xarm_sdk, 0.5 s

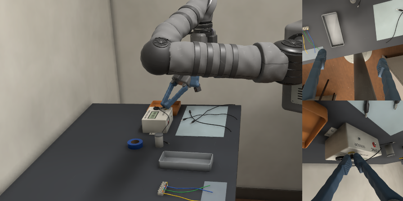R 677 68 904, 13 76 -64, -99 16 0, 5. L 360 206 1111, 0 0 -100, 14 -99 0, 124. Camera -469 1309 1534, 66 -67 -34, -73 -68 -7
right.set_servo_cartesian([677.0, 67.9, 903.6, -180.0, 50.5, -99.4])
right.set_gripper_position(37)
left.set_servo_cartesian([360.0, 206.4, 1110.6, 180.0, -0.1, 8.2])
left.set_gripper_position(850)

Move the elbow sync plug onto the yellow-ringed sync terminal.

right.set_servo_cartesian([677.1, 68.0, 901.7, -180.4, 50.0, -99.7])
right.set_gripper_position(147)
left.set_servo_cartesian([360.8, 206.6, 1110.3, 180.0, 0.0, 8.2])
